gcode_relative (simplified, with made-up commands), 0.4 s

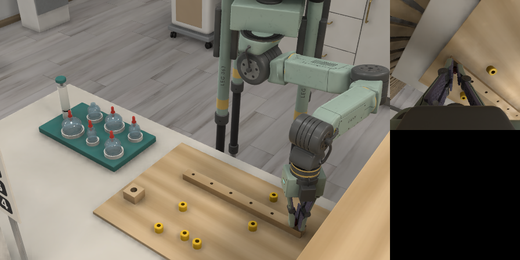R 736 188 54, 0 0 -100, 34 -94 0, 7. Camera 1576 190 883, -78 -23 -58, -28 96 0

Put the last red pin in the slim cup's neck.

G91 G1 X-2.4 Y-8.2 Z42.7 A0.0 B0.0 C0.0 S4.8
